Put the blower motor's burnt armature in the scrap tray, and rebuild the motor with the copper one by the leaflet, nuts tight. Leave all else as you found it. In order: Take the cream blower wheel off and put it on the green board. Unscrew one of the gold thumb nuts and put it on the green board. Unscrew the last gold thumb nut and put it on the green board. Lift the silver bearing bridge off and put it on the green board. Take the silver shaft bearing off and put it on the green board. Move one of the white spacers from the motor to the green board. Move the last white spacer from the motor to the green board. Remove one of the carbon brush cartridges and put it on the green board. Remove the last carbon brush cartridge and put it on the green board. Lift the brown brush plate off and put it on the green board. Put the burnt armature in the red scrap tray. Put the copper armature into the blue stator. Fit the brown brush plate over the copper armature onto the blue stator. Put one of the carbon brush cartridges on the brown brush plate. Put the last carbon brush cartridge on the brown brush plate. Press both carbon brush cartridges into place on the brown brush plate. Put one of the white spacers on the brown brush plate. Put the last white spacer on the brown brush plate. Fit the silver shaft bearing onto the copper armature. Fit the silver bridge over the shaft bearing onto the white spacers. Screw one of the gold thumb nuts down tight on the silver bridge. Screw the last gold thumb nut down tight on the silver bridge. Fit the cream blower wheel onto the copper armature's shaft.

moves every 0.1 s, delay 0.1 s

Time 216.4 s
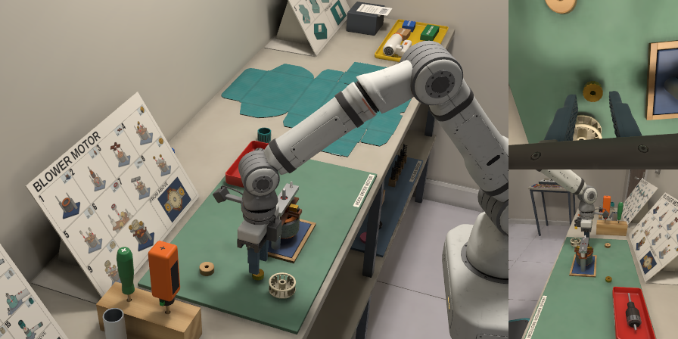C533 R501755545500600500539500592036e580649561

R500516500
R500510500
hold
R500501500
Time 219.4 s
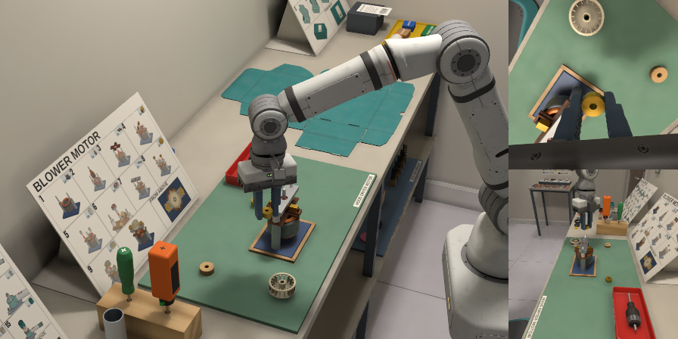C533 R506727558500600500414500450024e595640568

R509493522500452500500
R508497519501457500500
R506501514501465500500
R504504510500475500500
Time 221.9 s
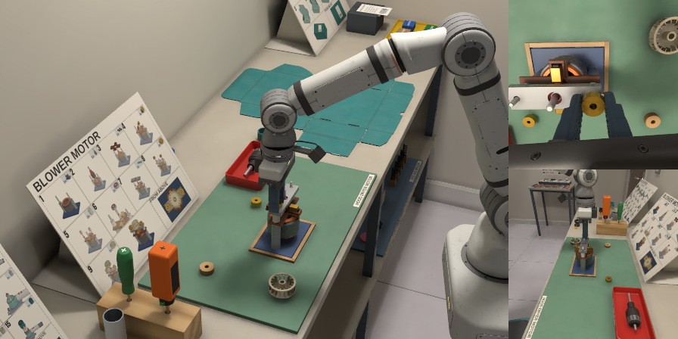C533 R511733569500600500460500408024e597639571

R500501500500556500500
R500501500500557500500
R500501500500557500500
R500501500500556500500
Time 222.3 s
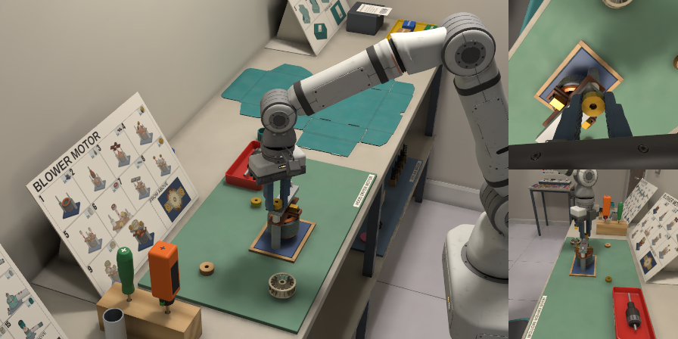C533 R511733569500600500402500478024e597639571

R500501500500556500500
R500501500500557500500
R500501500500557500500
R500501500500557500500
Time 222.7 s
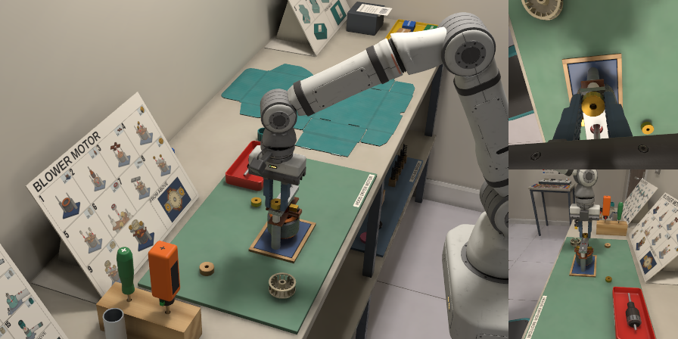C533 R511733569500600500413500549024e597639571

R500501500500556500500
R500501500500556500500
R500501500500557500500
R500501500500557500500
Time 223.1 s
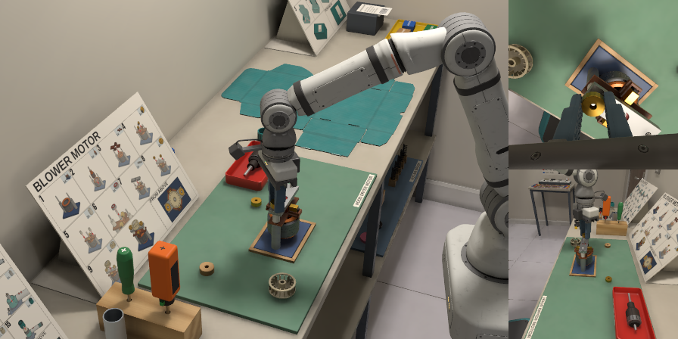C533 R511733569500600500478500598024e597639571

R500501500500557500500
R500501500500556500500
R500501500500556500500
R500501500500557500500
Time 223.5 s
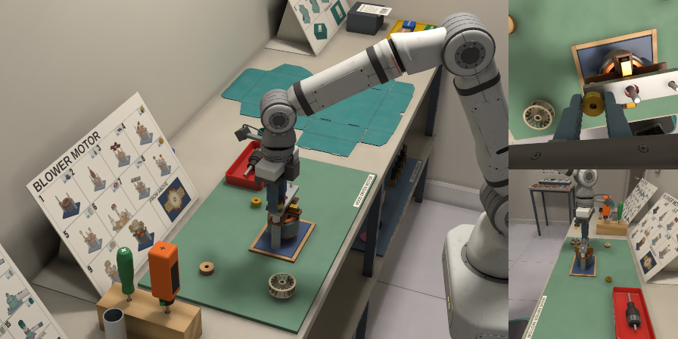C533 R511733569500600500566500575024e597639571

R500501500500557500500
R500501500500557500500
R500501500500557500500
R500501500500556500500
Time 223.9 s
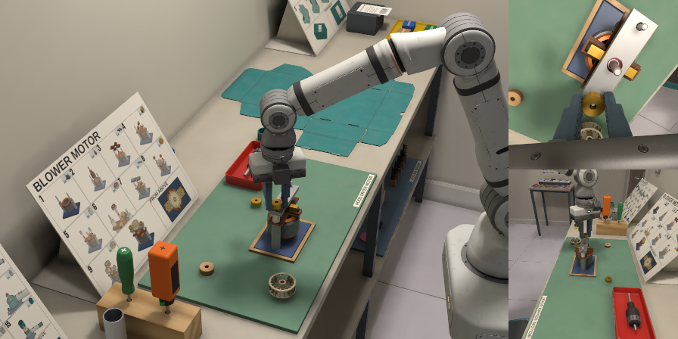C533 R511733569500600500600500501024e597639571

R500501500500556500500
R500501500500557500500
R500501500500557500500
R500501500500556500500
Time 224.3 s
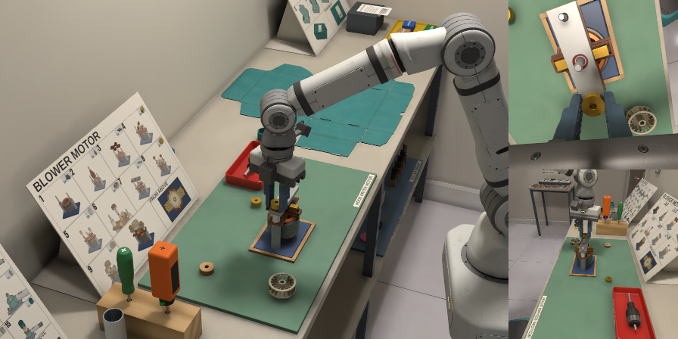C533 R511733569500600500567500426024e597639571

R500501500500552500500
R500501500500533500500
R500501500500513500500
hold
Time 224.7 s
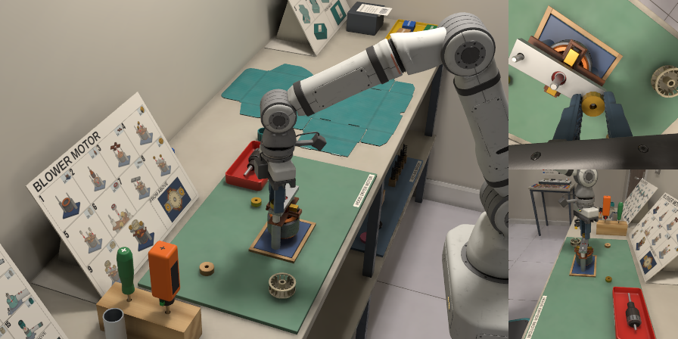C533 R511733569500600500524500403024e597639571

hold
R500501500500500500510
R500501500500500500508
hold
hold
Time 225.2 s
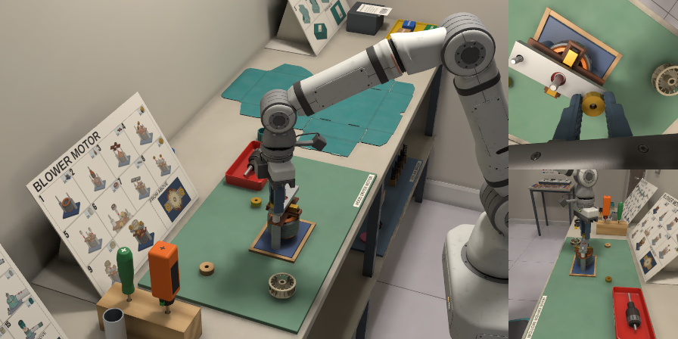C533 R511733569500600500523500403028e597639571

R500500500500496500500
R500500500500476500500
R500500500500454500500
R500499500500444500500
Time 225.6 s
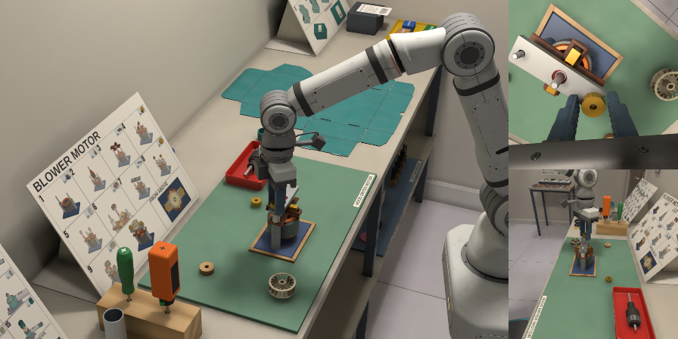C533 R510733569500600500538500407032e597640571

R500499500500442500500
R500500500500442500500
R501500500500442500500
R501500500500442500500
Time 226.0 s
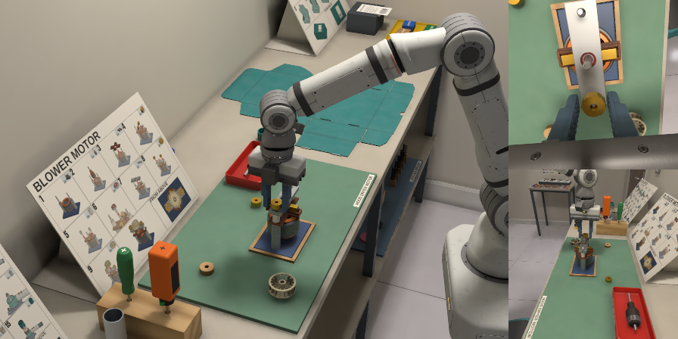C533 R510733569500600500595500467032e597639571

R500499500500442500500
R500499500500442500500
R500500500500442500500
R500500500500442500500
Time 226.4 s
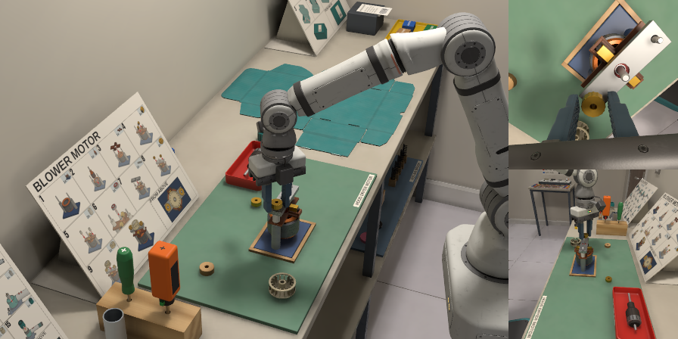C533 R511733569500600500580500560032e597639571

R500500500500442500500
R500500500500442500500
R500499500500442500500
R500499500501442500500
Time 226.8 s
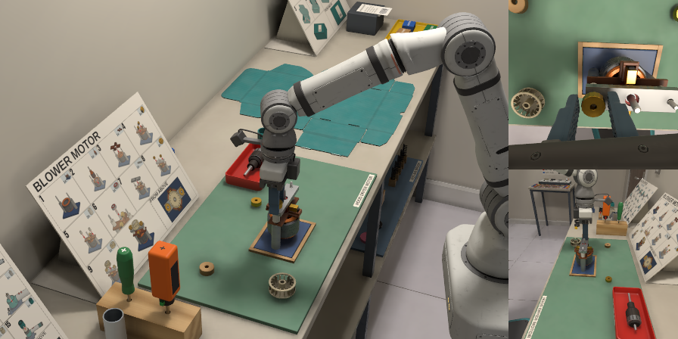C533 R511733569500600500516500599032e597639571

R500500500501442500500
R500500500500442500500
R500500500500442500500
R500499500500442500500
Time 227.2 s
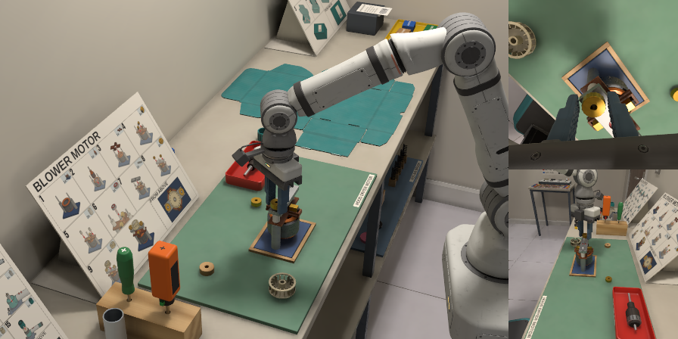C533 R510733569500600500427500569032e597639571

R501499500500442500500
R500500500500442500500
R500500500501442500500
R500500500501442500500
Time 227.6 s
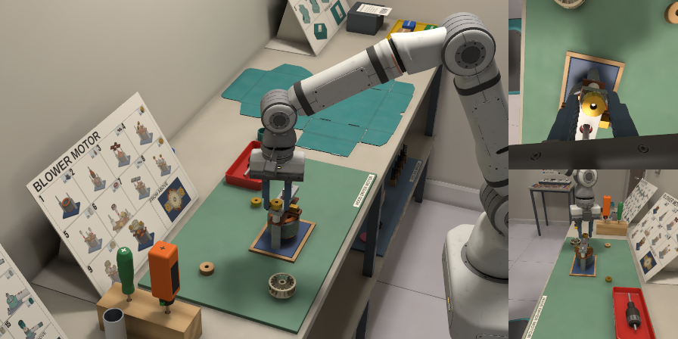C533 R511733569500600500400500499032e597639571

R501500500500442500500
R500500500500442500500
R500499500500446500468
R500499500500466500500
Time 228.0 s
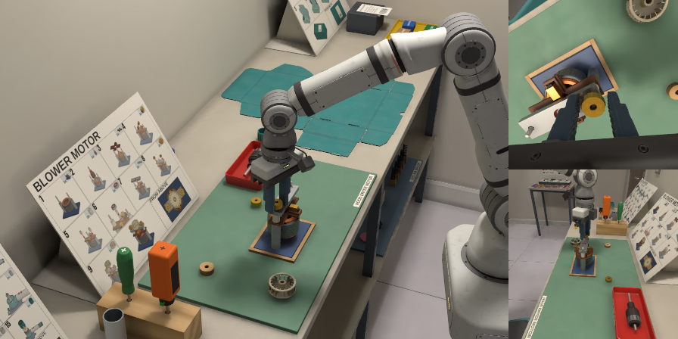C533 R511733569500600500436500423032e597639571

R500500500500488500500
R500500500
hold
hold
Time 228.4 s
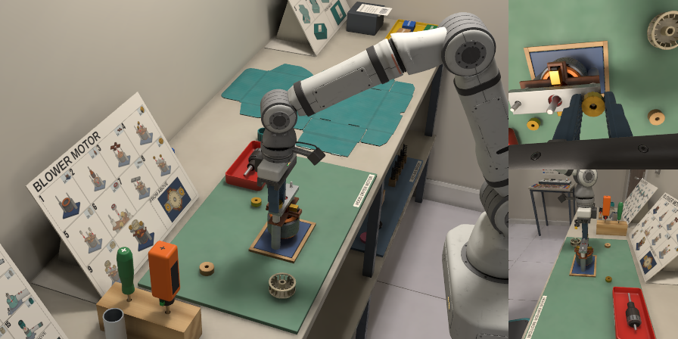C533 R511733569500600500462500408024e597639571

R500500500500504500500
R500500500500524500500
R500500500500546500500
R500500500500556500500
